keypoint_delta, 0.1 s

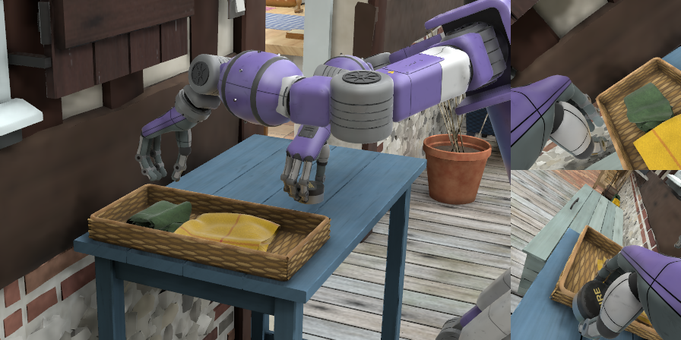R 117 579 1577, 1 100 0, -54 1 -84, 49, tips 15 14 124, 21 78 125, 3 78 125, -13 71 122. L -152 508 1470, 0 100 0, 91 0 -42, 16, tips 15 -32 124, 21 -62 125, 4 -63 125, -12 -63 122. Base. Camera 1450, 0 32 95, 100 -1 0

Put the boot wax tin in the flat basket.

R481508459490500486507499511t501521496i499486498m501492499r500500500 L500500500496500502504500498t500500500i500499501r500500500
